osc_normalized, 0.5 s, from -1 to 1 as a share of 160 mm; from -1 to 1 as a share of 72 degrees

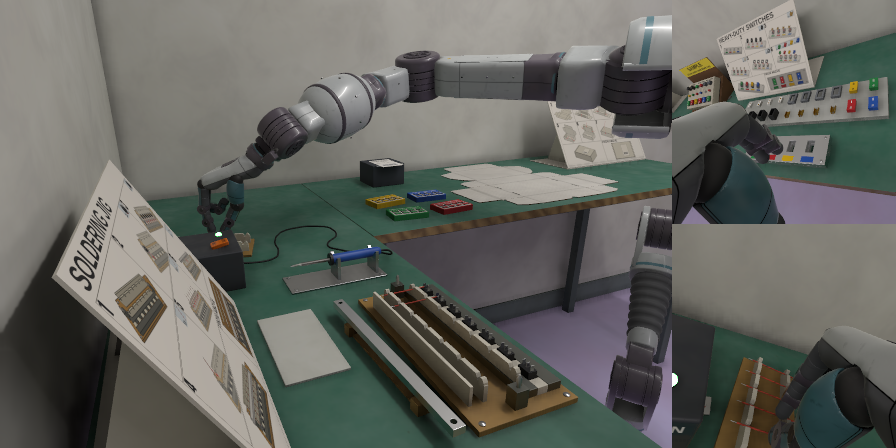R 570 -950 857, 11 -14 -98, 45 -88 17, 0, tips 22 44 153, 24 72 155, 8 54 92. L 718 -23 1033, 0 0 -100, -100 0 0, 119, tips 22 14 152, 30 -130 154, 6 -130 154. Camera 1232 -228 1174, -80 -50 -32, -52 85 -3

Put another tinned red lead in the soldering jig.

[-0.004, 0.007, -0.126, 0.000, 0.000, 0.000, 0.99, 0.002, 0.000, -0.002, 0.002, -0.006, 0.001, 0.003, 0.001, 0.002, 0.000, 0.000, 0.000, 0.000, 0.000, 0.000, -1.00, 0.000, 0.000, 0.000, 0.000, 0.000, 0.000, 0.000, 0.000, 0.000]
